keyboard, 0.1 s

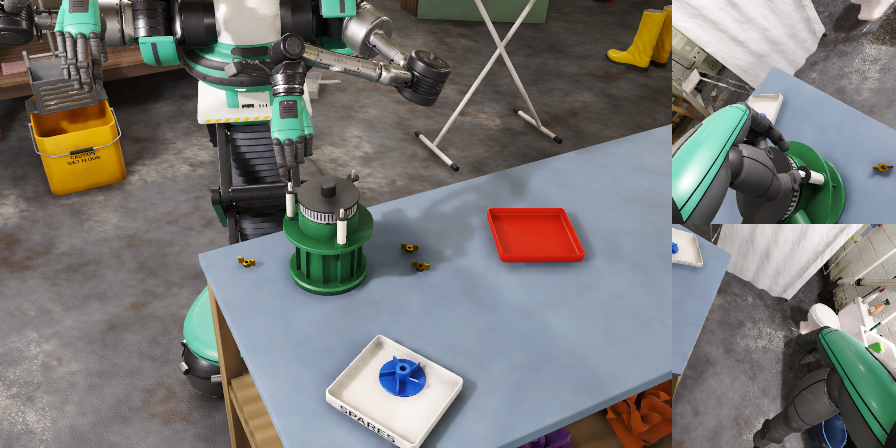R -436 543 1164, 0 100 0, 14 0 -99, 96, tips 15 -12 123, 21 106 124, 4 106 125, -13 107 122, -28 104 102. L -95 710 1089, 0 100 -1, -10 1 100, 14, tips 15 -26 125, 15 -67 126, 7 -43 74, -10 -40 66, -22 -39 60. Base. Camera 1782, 0 61 79, 100 -1 0

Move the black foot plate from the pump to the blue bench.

L> d19 f2 s1 q1
